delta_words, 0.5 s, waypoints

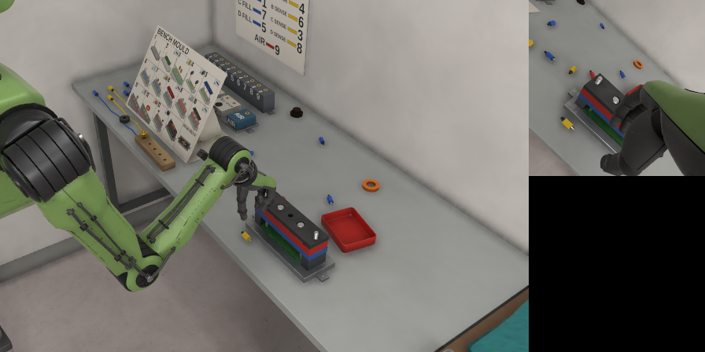R -8 919 1089, -7 100 -7, 68 10 73, 39, tips 15 20 125, 24 74 125, 6 74 125, -10 40 66. Base. Camera 1085, 1 60 80, 100 -2 0

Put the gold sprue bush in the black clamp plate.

R right 1 down 1 away 1 tipaway 0t500500500i499500500m500500500r500500500 B520501577
